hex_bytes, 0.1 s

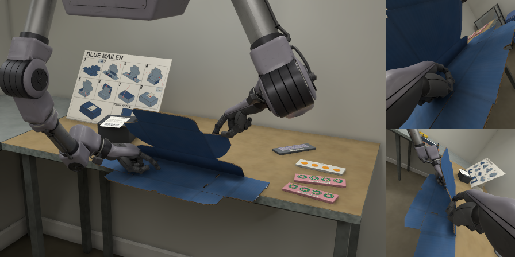R 122 467 1265, -4 100 -7, -71 2 70, 0, tips 33 77 96, 27 115 119, 5 40 64, -11 37 58, -27 36 55. L -161 630 1395, 35 92 16, -84 38 -38, 0, tips 33 -78 94, 26 -110 121, 5 -41 64, -11 -37 59, -27 -36 55. Base. Camera 1415, 0 32 95, 100 -1 0

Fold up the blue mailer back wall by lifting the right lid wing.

74884276E800800800FFF8008008007F57EE807800800800800800800800800800800800800800800800FFF8008008007FE815806800800800800800800800800800800800800
